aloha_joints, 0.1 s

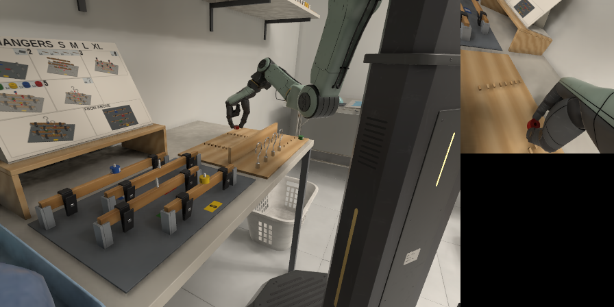R joints 3 10 100 35 -95 -63, 547 100 74, 1 0 -100, 37 93 0, 7, tips 20 37 148, 21 74 151, 8 54 76, -14 51 68. Torso joints 683. Base. Camera -430 551 346, 86 -37 -36, -39 -92 2
[0.049, 0.166, 1.752, 0.609, -1.653, -1.106, 0.07, 0.020, 0.037, 0.148, 0.021, 0.074, 0.151, 0.008, 0.054, 0.076, -0.014, 0.051, 0.068, 0.683, 0.000, 0.000, 0.000]

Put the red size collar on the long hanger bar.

[0.021, 0.153, 1.780, 0.610, -1.670, -1.091, 0.00, 0.020, 0.047, 0.146, 0.023, 0.062, 0.147, 0.008, 0.053, 0.076, -0.014, 0.051, 0.068, 0.683, 0.000, 0.000, 0.000]
